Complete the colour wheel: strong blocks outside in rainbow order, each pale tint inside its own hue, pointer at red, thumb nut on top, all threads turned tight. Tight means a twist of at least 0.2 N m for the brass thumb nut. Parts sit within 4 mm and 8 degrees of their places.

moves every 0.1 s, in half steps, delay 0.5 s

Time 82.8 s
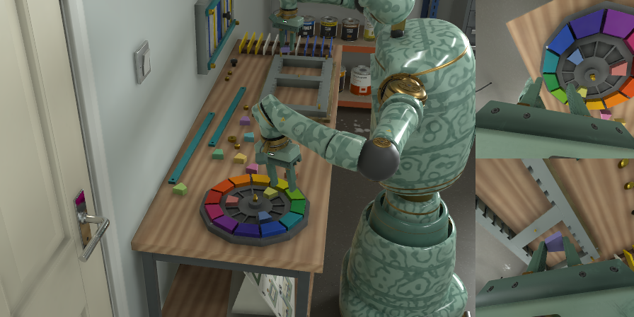C532 R549706787500600500416500554032e621657780 L527710562513599499425511565048e573662514

hold
hold
hold
B500506502
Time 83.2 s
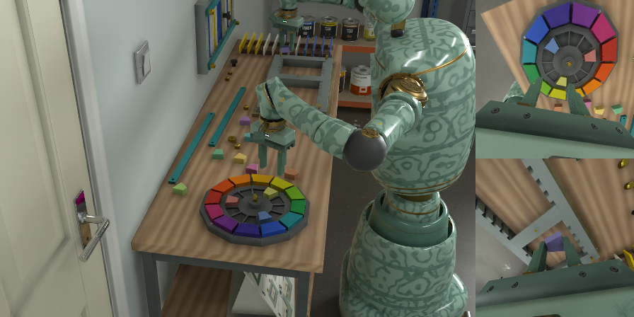C532 R549706787500600500416500554032e621657780 L522708571500600500424501565048e568660516

B500516506
B501527510
B501537514
B501546516
B501553519
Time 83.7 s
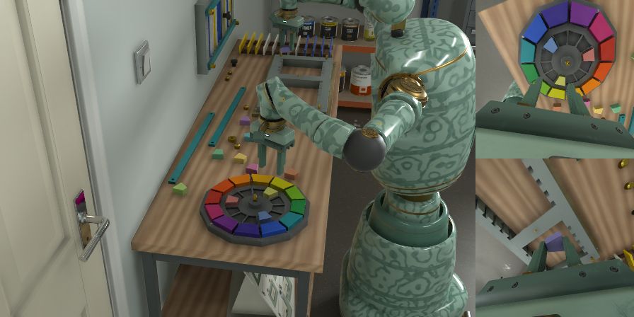C532 R549706787500600500416500554032e621657779 L522708571500600500424500565048e568660515

B501558521
B501561522
B501562522
B501560522
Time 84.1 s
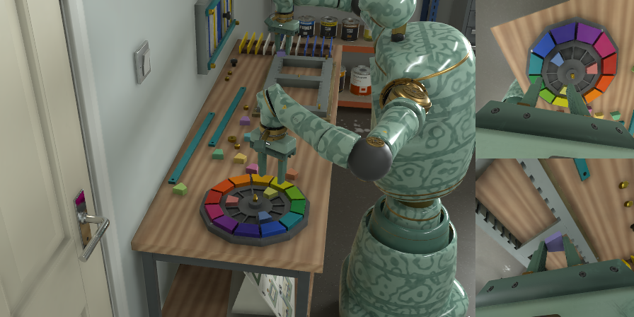C532 R541706771500600500414500551032e612657763 L521708554500600500422501562048e570660497

B501556520
B501550518
B501543515
B501534512
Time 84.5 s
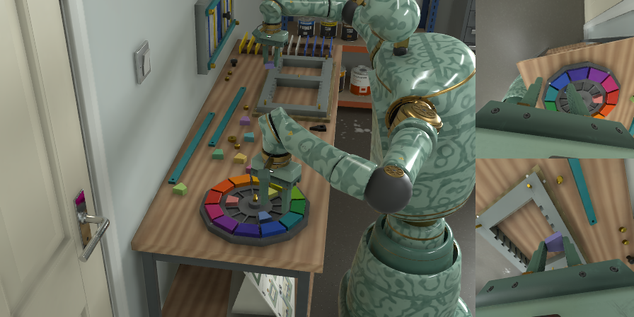C532 R528706738500600500411500546032e599657735 L522708521500600500418500557048e574660467

B500523509
B500512505
hold
hold
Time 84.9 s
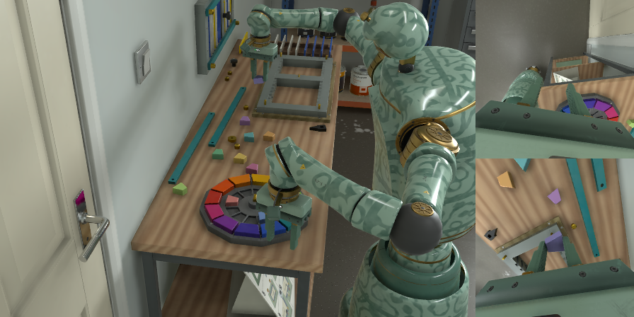C532 R518706708500600500409500541032e589657711 L524708490500600500415500552048e579660442

hold
hold
hold
hold
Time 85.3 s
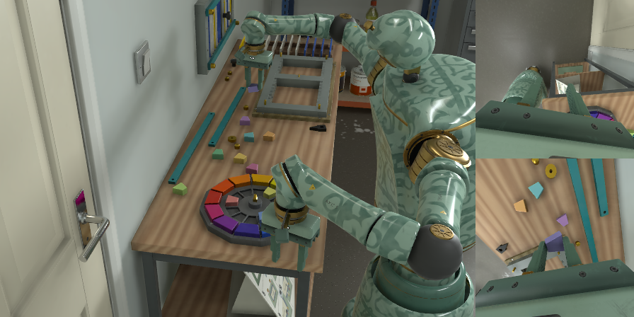C532 R515706697500600500408500539032e586657703 L526708479500600500413500550048e581660434

R499500498
R490500489500492500500
R479502475501484502500
R461508454501478504500
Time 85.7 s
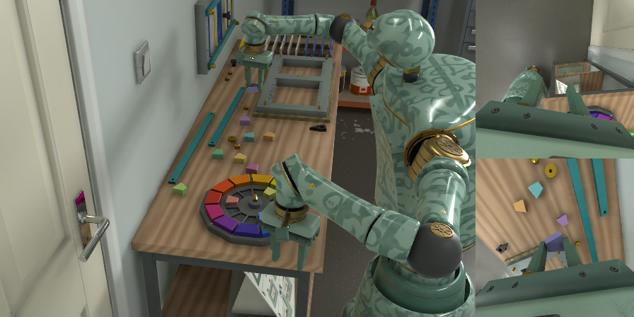C532 R515706697500600500408500539032e586657704 L526708480500600500413500550048e581660434

R444510434501472504500
R437512420499468504500
R436514412499468504500
R440514410499470504500
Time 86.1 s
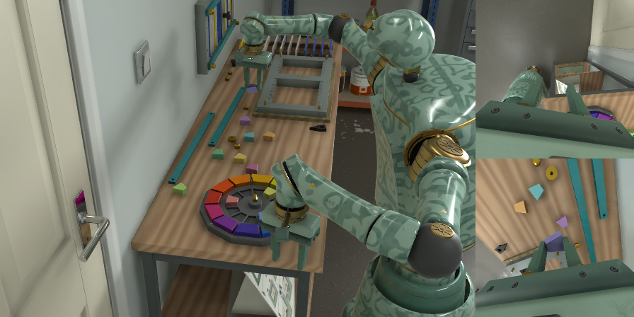C532 R512706695500600500406500533032e584657703 L526708480500600500413500550048e581660434

R445514411499470504500
R451514411497468505500
R457514411497468505500
R464514411499470504500
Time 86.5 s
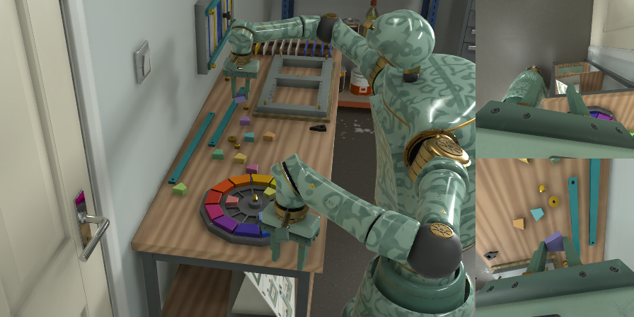C532 R499709679497600501401497511032e571655697 L526708480500600500413500550048e581660434

R469512409499470504500
R473512408497470505500
R480514410497468505500
R484514410497468503500
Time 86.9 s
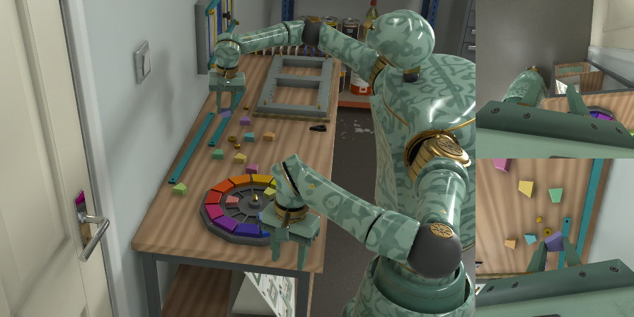C532 R488713659494600499401494488031e558655688 L526708480500600500413500550048e581660434

R490512408497470503500
R497512408497470503500
R501514409497468505500
R507512409497470505500
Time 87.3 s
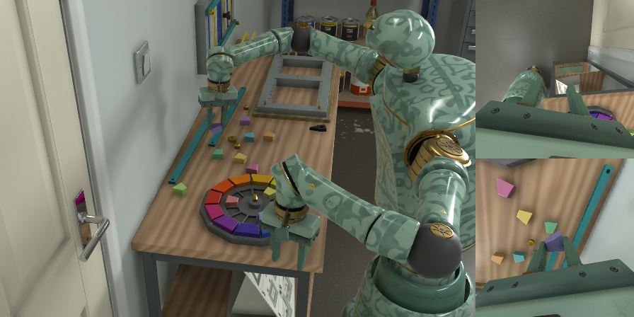C532 R482716640492600497407491466031e548657678 L526708480500600500413500550048e581660434

R511512408497470503500
R517512408496470501500
R524512408497470503500
R530512408497468503500
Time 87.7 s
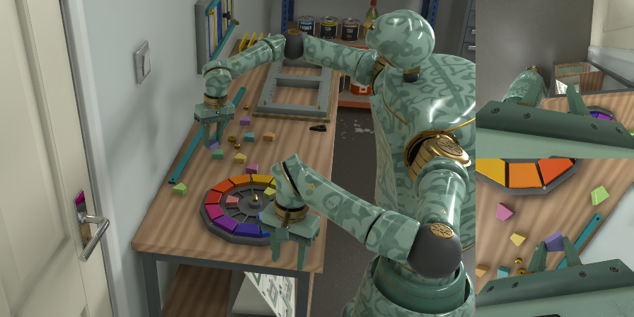C532 R481719620491599494417489445031e541658669 L526708480500600500413500550048e581660434

R534512406494468502500
R538512407494470502500
R545512407497470503500
R551514407497470503500
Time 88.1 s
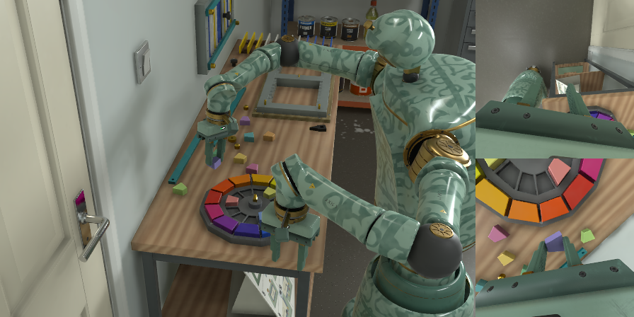C532 R484722600490599490432486428031e536660659 L526708480500600500413500550048e581660434

R555512406496470501500
R557510411494468502500
R555510420494470502500
R544506443496476499500
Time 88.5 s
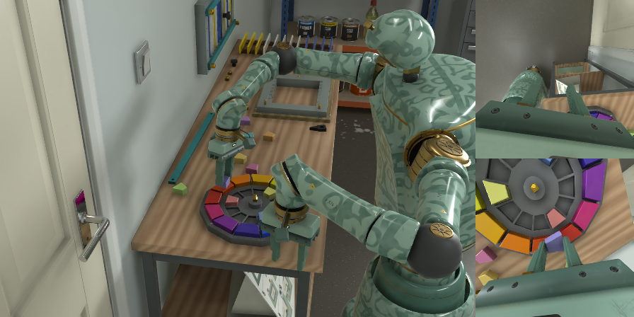C532 R492725579492599485451483414031e533662649 L526708480500600500413500550048e581660434

R528502465497482499500
R513500483498490501500
hold
hold
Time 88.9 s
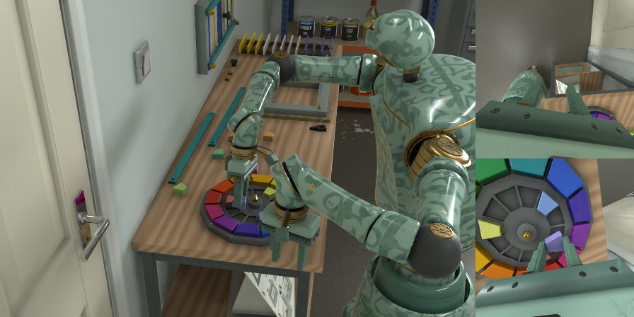C532 R504728560494598481473480406031e531665638 L526708480500600500413500550048e581660434

hold
hold
R502504506504498501500
R504510511506498500500
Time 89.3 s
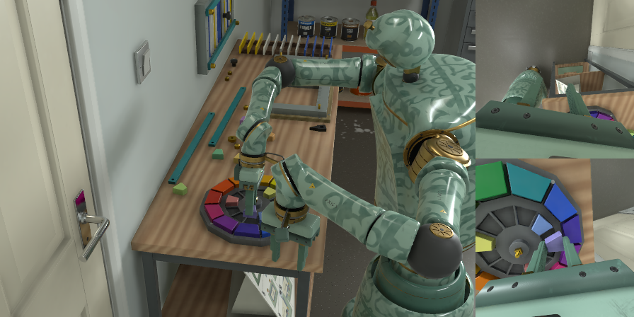C532 R507729555496598479481479404031e530665635 L526708480500600500413500550048e581660434

R503514509504498501500
R501518504
R501520502
R502520499
R502516499
R502510499500500500510
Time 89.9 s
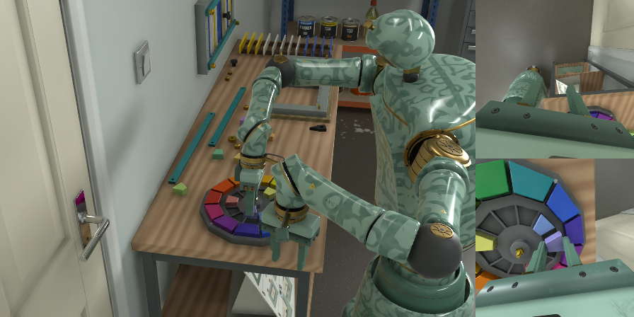C532 R508730556496598482482482403031e530665635 L526708480500600500413500550048e581660434

R501508502
hold
hold
hold
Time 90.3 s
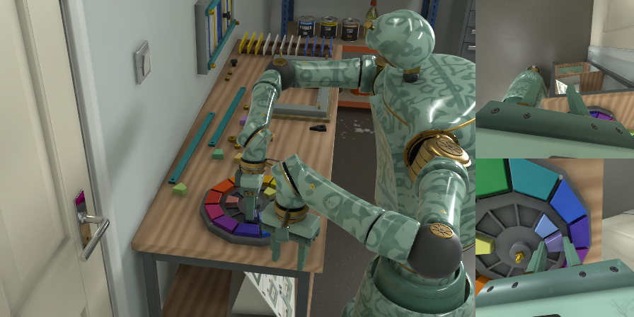C532 R508734557496598482482482403032e530668634 L526708480500600500413500550048e581660434

hold
R499488504
R499470511
R503448527503504501500
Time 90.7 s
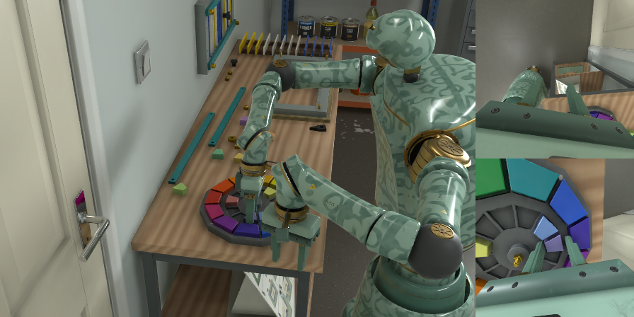C532 R508735556496598482482482403041e530668634 L526708480500600500413500550048e581660434

R503440547506506500500
R503452573508508497500
R504472594508508497500
R504486604508508497500
R505494608508508497500
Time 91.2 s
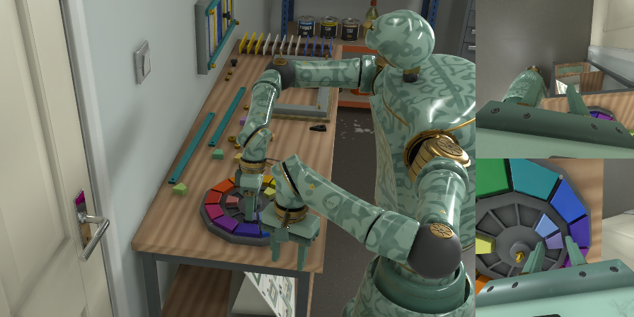C532 R508731558496598483482482403041e531664637 L526708480500600500413500550048e581660434

R507500609509510497500
R505504610509510497500
R505514610509508497500
R507526607509508497500
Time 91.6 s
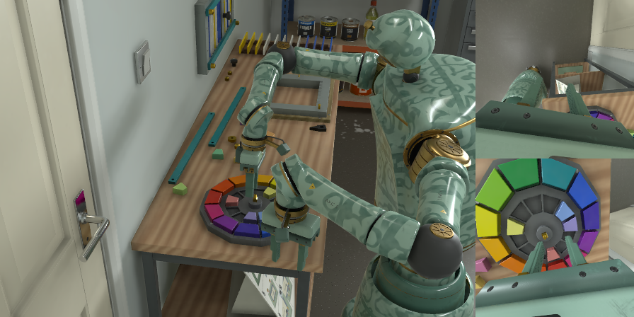C532 R509722575496599488476487404041e534657651 L526708480500600500413500550048e581660434

R507538601509510497500
R505542591508508497500
R504536568506506498500
R503524541506506498500
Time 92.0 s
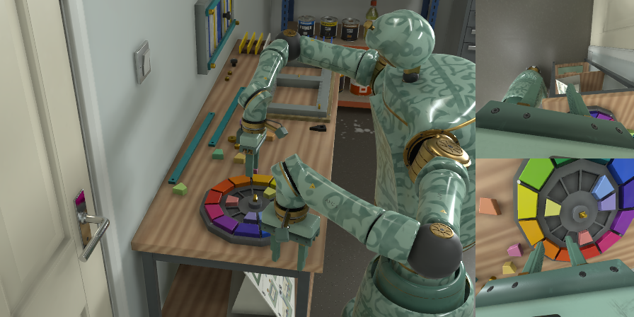C532 R510722598497600493469493405041e542655668 L526708480500600500413500550048e581660434

R503512520
R502504506
hold
hold
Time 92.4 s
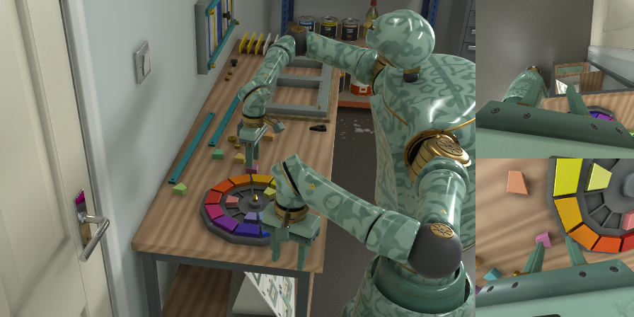C532 R511730619499600499463498407041e549658679 L526708480500600500413500550048e581660434

hold
R502514499499500498500
R503526497
R503528497
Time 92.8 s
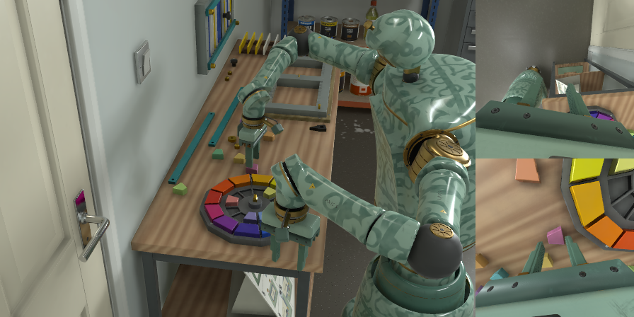C532 R511733622499600501462500408041e550659680 L526708480500600500413500550048e581660434

R502522499500502500500
hold
R500502500
R500500500500500500477
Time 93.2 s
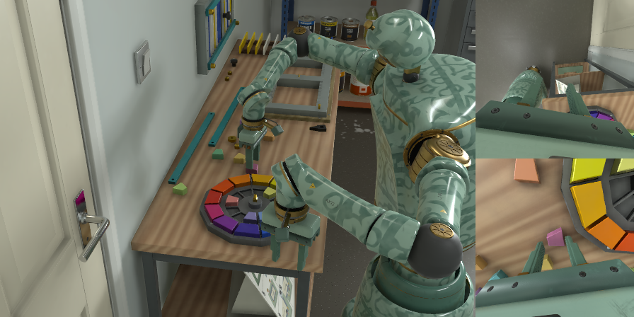C532 R511736622500600501462501408041e549661680 L526708480500600500413500550048e581660434

hold
hold
hold
R502496499
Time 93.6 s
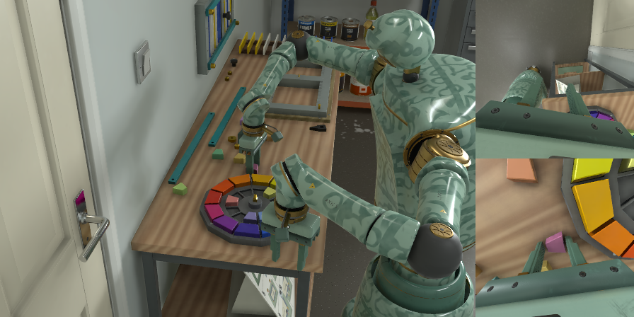C532 R511739622501600501461501408041e549662679 L526708480500600500413500550048e581660434

R502482499
R499466498500502500500
R495450485500510500500
R490442465500520500500
R483452443500530500500
R478472423500534500500
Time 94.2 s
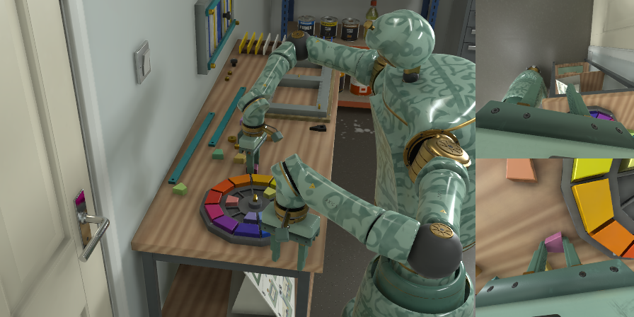C532 R512739622501600501461501408030e549662679 L526708480500600500413500550048e581660434

R476488411500534500500
R476496409498534501500
R476500409499534503500
R476502409499534503500
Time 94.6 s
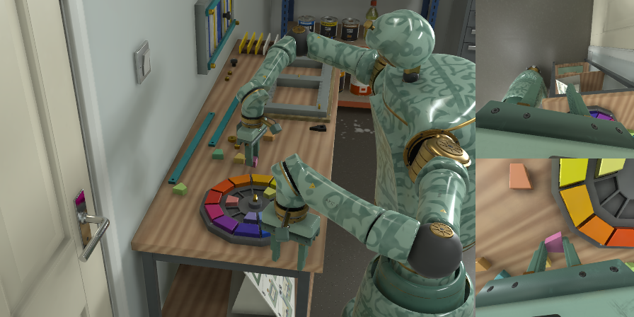C532 R510728617501600501451501413030e545657674 L526708480500600500413500550048e581660434

R475504407498534501500
R476508409498534501500
R478510415501534502500
R481512424501534502500
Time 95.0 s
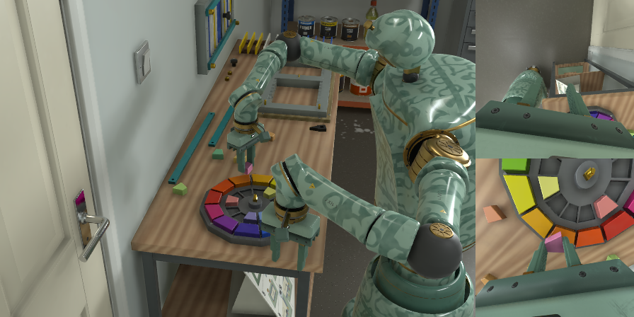C532 R504726598501600501430501428030e536658658 L526708480500600500413500550048e581660434

R485510444499528503500
R491508467499520503500
R496504487
R498500494500504500500
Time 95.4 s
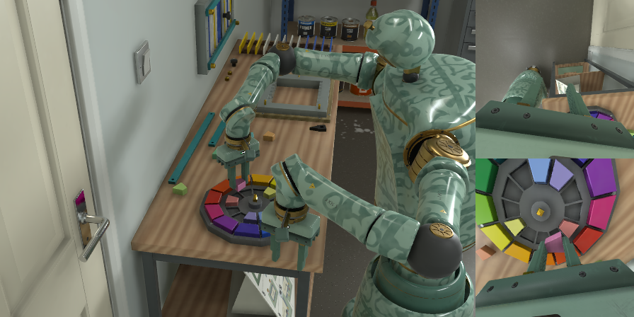C532 R499727578501600501414502449030e531661638 L526708480500600500413500550048e581660434

hold
hold
hold
hold
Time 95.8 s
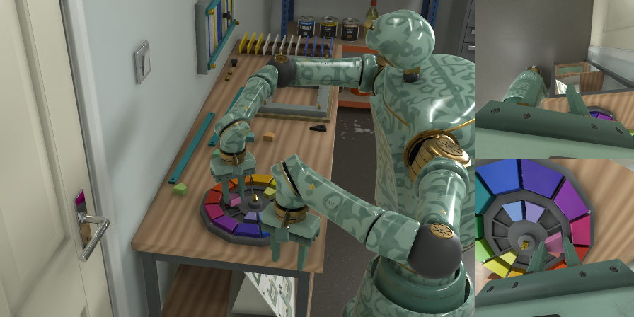C532 R496729568500600501406501466030e530663629 L526708480500600500413500550048e581660434

R501498502
hold
R501498504
hold
hold
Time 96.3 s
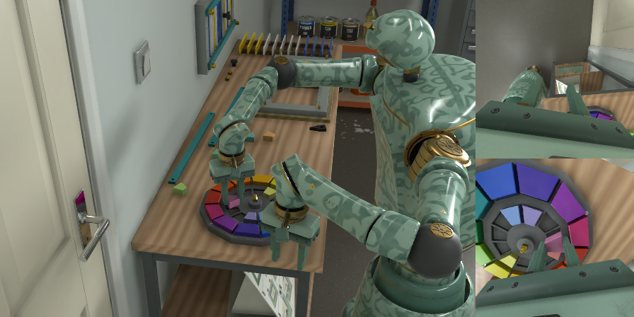C532 R496729567501600501406501466030e530663629 L526708480500600500413500550048e581660434

hold
R502510499499500503500
R503520501
R503524501
R502524499
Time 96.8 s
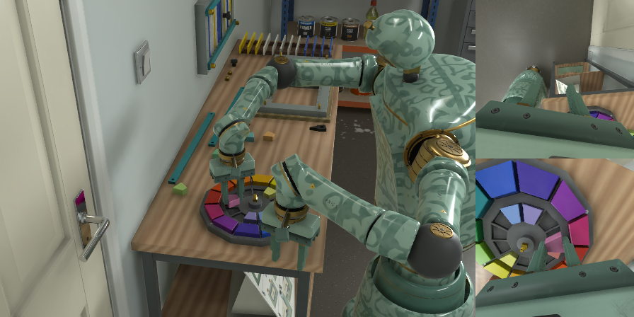C532 R496729568501600501406501466030e530663629 L526708480500600500413500550048e581660434

R502520499
R500514500500500500511
R500508500
hold
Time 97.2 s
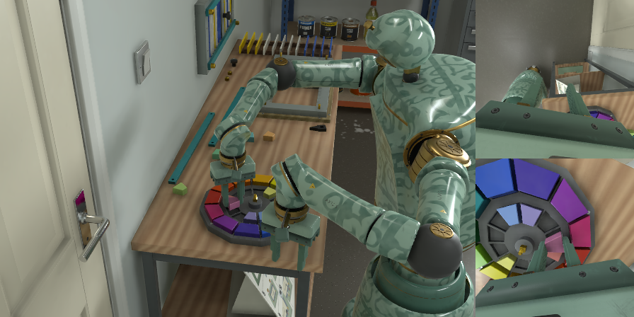C532 R496732568500600500406500467030e530666630 L526708480500600500413500550048e581660434

hold
hold
hold
R501484502
